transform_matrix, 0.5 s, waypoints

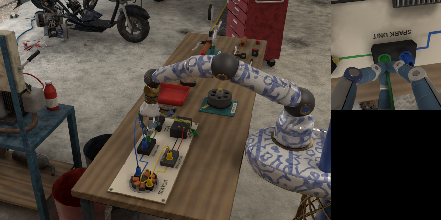R 643 52 923, 6 9 -99, 59 80 11, 1, tips 0 -8 146, 8 4 147, -9 3 146. Base. Camera 189 1355 1857, 24 -82 -51, -96 -28 0
matrix: -0.807 0.586 0.064 0.643 0.590 0.802 0.093 0.052 0.003 0.113 -0.994 0.923; gripper: 0.001; thumb: 0.000 -0.008 0.146; index: 0.008 0.004 0.147; middle: -0.009 0.003 0.146
base: 0.000 0.000 0.000

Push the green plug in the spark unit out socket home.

matrix: -0.807 0.586 0.067 0.644 0.590 0.802 0.093 0.052 0.001 0.114 -0.993 0.918; gripper: 0.005; thumb: 0.000 0.006 0.138; index: -0.011 -0.007 0.134; middle: 0.011 -0.006 0.134
